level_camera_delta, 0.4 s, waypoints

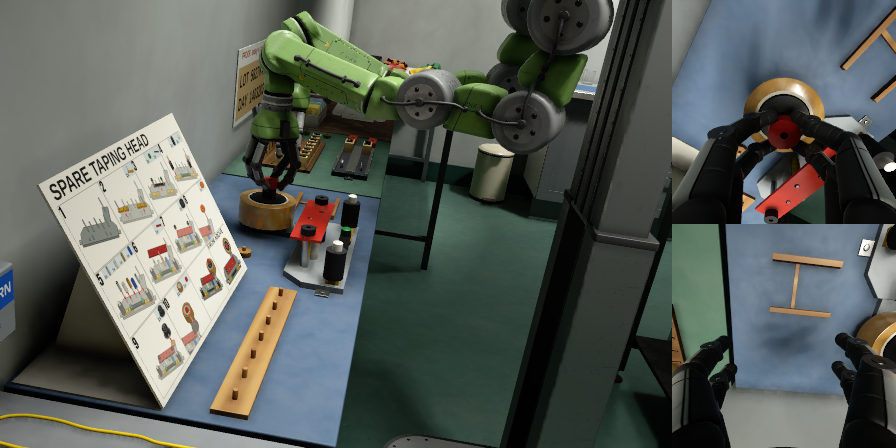R -57 395 1515, 0 100 0, 1 0 -100, 116, tips 19 -67 147, 18 66 147, -18 66 147, -18 -66 147. L -81 419 1307, 0 100 0, 86 0 52, 14, tips 19 14 146, 18 -15 147, -18 -14 146, -18 16 146. Base. Camera 525, 5 35 93, 99 -13 0

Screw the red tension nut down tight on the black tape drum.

R500500500t500500500i500500500m500500500r500500500 L500499500500486500514t499508500i500492500m500491500r500507500 B500500500
